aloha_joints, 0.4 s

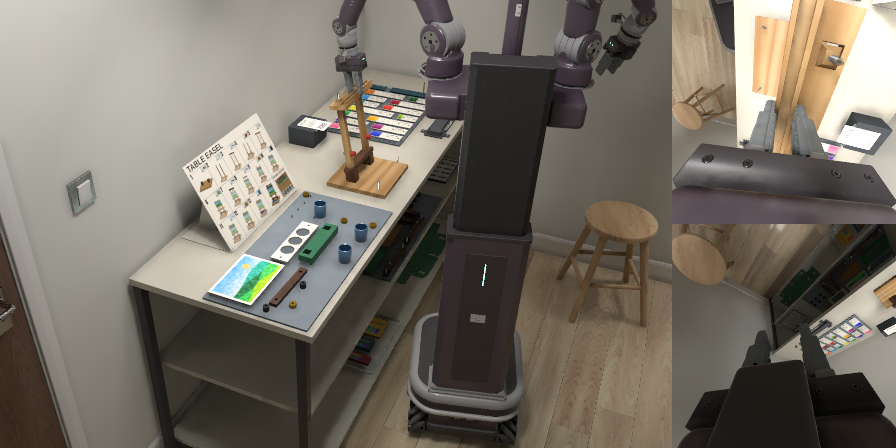R joints 47 -4 42 112 -140 -36 -114, 316 -334 1239, 28 26 -92, -55 83 6, 40. L joints 54 29 38 86 7 37 -77, 279 467 1128, -4 -18 -98, 28 94 -19, 23. Torso joints 980. Base. Camera -1983 171 2112, 82 13 -56, 16 -99 0
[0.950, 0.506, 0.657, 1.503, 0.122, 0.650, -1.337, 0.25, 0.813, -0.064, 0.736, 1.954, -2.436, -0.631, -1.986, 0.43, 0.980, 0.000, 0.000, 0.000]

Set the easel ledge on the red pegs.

[0.931, 0.691, 0.735, 1.416, 0.169, 0.474, -1.371, 0.01, 0.813, -0.064, 0.736, 1.954, -2.436, -0.630, -1.986, 0.43, 0.980, 0.000, 0.000, 0.000]
